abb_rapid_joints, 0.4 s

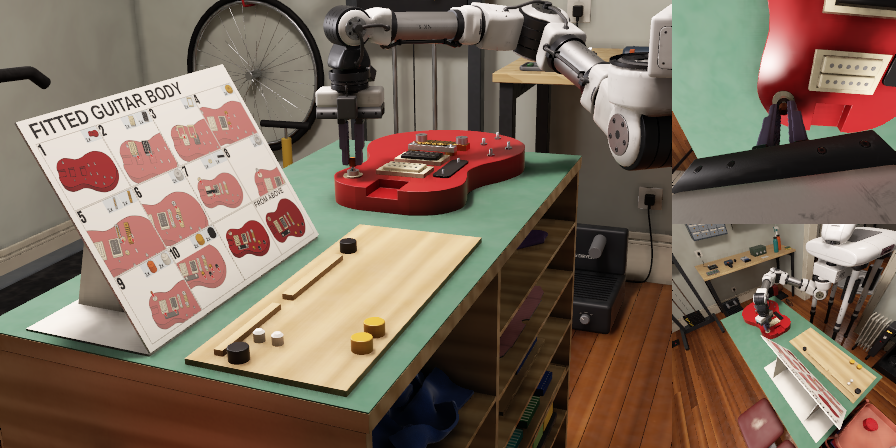R joints 53 107 -82 101 -72 94 123, 729 5 956, 0 0 -100, -95 -30 0, 12. Torso joints 551. Base. Camera 70 1304 1335, 45 -83 -32, -89 -46 -5
MoveAbsJ [52.6,106.9,-81.9,101.4,-71.9,94.1,123.2], vmax, fine, tool0;
g_MoveTo 11.7;
Set_torso [551.2];
Set_base [0.0,0.0,0.0];

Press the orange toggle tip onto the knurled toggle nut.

MoveAbsJ [52.6,106.6,-82.3,101.5,-72.1,93.8,123.1], vmax, fine, tool0;
g_MoveTo 26.7;
Set_base [-0.1,-0.1,0.0];
